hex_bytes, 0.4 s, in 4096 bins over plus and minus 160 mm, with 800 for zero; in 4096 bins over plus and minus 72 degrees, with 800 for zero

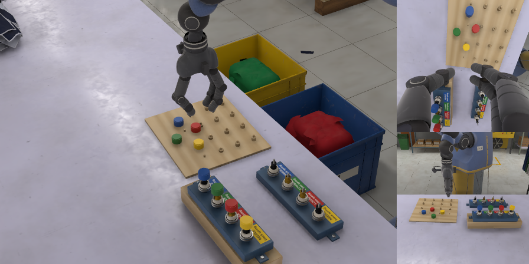R -40 1037 1415, 2 100 -2, 87 -1 50, 33, tips 0 -29 177, 15 27 179, -15 27 179. Base. Camera 2124, -3 62 78, 100 4 0

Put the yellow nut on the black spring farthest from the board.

9DF853BE97F6803725C768008008008008008008008008008017FF802
